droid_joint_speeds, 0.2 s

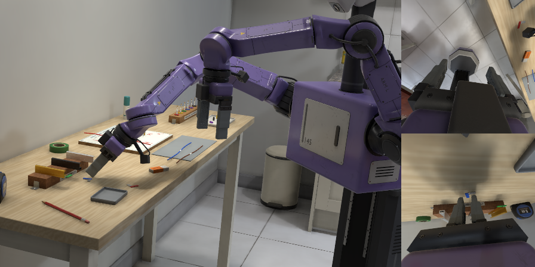R joints 117 23 38 76 69 60 -110, 708 -269 830, 53 -31 -79, 51 86 0, 18. L joints 154 -7 34 79 18 -91 63, 489 4 1011, 0 0 -100, 0 -100 0, 94. Torso joints 611. Camera 1177 1253 1353, -45 -86 -24, -89 45 8

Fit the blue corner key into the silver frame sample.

[-0.08, -0.01, 0.01, -0.14, 0.04, -0.04, -0.07, 0.81, 0.00, 0.00, 0.00, 0.00, 0.00, 0.00, 0.00, 0.00, 0.000]
